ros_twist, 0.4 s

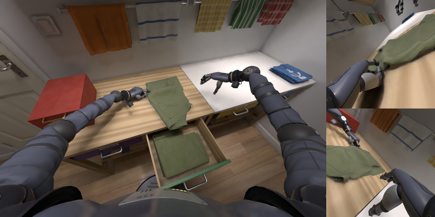R 665 -292 260, 16 22 -96, 65 72 27, 92, tips 15 -6 124, 21 98 127, 4 104 125, -13 103 122, -28 101 104. L 698 147 130, 31 -30 -90, -65 62 -43, 0, tips 33 -78 95, 29 -110 121, 5 -40 64, -10 -37 59, -22 -37 55. Base. Head 0 52. Camera 124 0 729, 62 0 -79, 0 -100 0

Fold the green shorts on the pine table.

right_twist: {linear: {x: -0.052, y: 0.041, z: -0.031}, angular: {x: 0.29, y: -0.17, z: 0.30}}
right_gripper: {position: 0.081}
right_thumb: {thumb_x: 0.000, thumb_y: 0.003, thumb_z: -0.003}
right_index: {index_x: -0.001, index_y: -0.019, index_z: -0.001}
right_middle: {middle_x: 0.000, middle_y: -0.017, middle_z: 0.000}
right_ring: {ring_x: 0.000, ring_y: -0.012, ring_z: 0.000}
right_little: {little_x: 0.000, little_y: -0.013, little_z: 0.005}
left_twist: {linear: {x: 0.000, y: 0.000, z: 0.000}, angular: {x: 0.00, y: 0.00, z: 0.00}}
left_gripper: {position: 0.000}
left_thumb: {thumb_x: 0.000, thumb_y: 0.000, thumb_z: 0.000}
left_index: {index_x: 0.000, index_y: 0.000, index_z: 0.000}
left_middle: {middle_x: 0.000, middle_y: 0.000, middle_z: 0.000}
left_ring: {ring_x: 0.000, ring_y: 0.000, ring_z: 0.000}
left_little: {little_x: 0.000, little_y: 0.000, little_z: 0.000}
cmd_vel: {linear: {x: 0.000, y: 0.000}, angular: {z: 0.000}}
head: {pan: 0.00, tilt: 0.00}
